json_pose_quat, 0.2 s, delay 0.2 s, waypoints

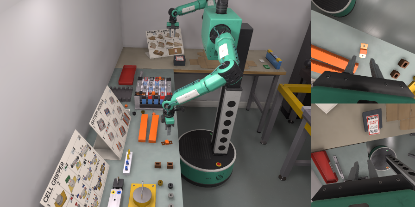R 358 -505 351, -1 0 -100, -100 0 1, 26. L 397 581 102, 0 -1 -100, -21 98 -1, 41. Base. Camera 445 1734 1056, 2 -84 -55, -100 -3 1
{"right": {"position": [0.358, -0.505, 0.351], "rotation": [0.004, 0.707, -0.707, -0.001], "gripper": 0.026}, "left": {"position": [0.397, 0.581, 0.102], "rotation": [0.003, 0.104, -0.995, 0.005], "gripper": 0.041}, "base": [0.000, 0.000, 0.000]}

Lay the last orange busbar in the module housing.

{"right": {"position": [0.357, -0.506, 0.350], "rotation": [0.008, 0.705, -0.710, 0.001]}, "left": {"position": [0.397, 0.583, 0.086], "rotation": [0.000, 0.101, -0.995, 0.000]}, "base": [0.000, -0.001, 0.000]}
